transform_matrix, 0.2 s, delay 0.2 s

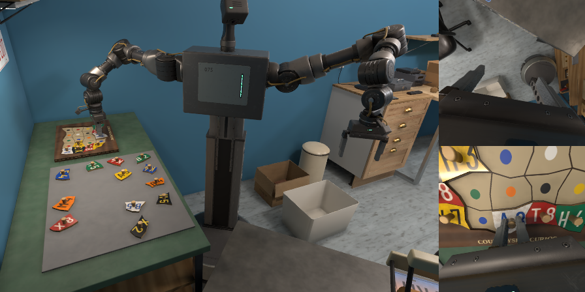R -5 -695 35, 0 0 -100, -71 -70 0, 17. L 360 522 257, 0 0 -100, 0 -100 0, 110. Base. Camera 1286 155 718, -88 -12 -46, -16 99 4
right matrix: 0.701 -0.713 -0.001 -0.005 -0.713 -0.701 -0.001 -0.695 0.000 0.001 -1.000 0.035; gripper: 0.017
left matrix: 1.000 0.000 0.000 0.360 0.000 -1.000 0.000 0.522 0.000 0.000 -1.000 0.257; gripper: 0.110
base: 0.000 0.000 0.000

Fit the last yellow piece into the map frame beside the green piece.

right matrix: 0.701 -0.713 -0.001 -0.005 -0.713 -0.701 0.000 -0.695 0.000 0.001 -1.000 0.039; gripper: 0.030
